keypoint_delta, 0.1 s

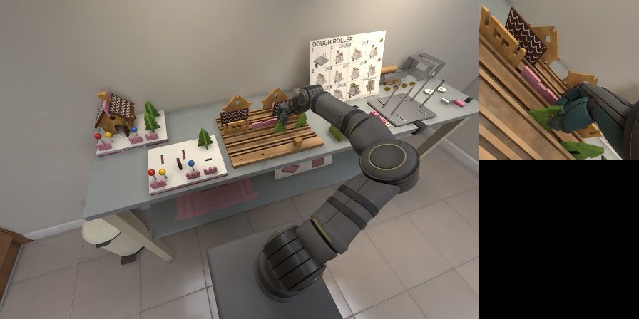R 178 536 619, 0 100 0, -31 0 95, 13, tips 12 26 105, 18 52 106, 4 52 106. Base. Head -18 52. Camera 1472, 0 79 62, 100 0 0

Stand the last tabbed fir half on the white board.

R500519500496500510503500490t500506500i500494500m500494500 B500500500
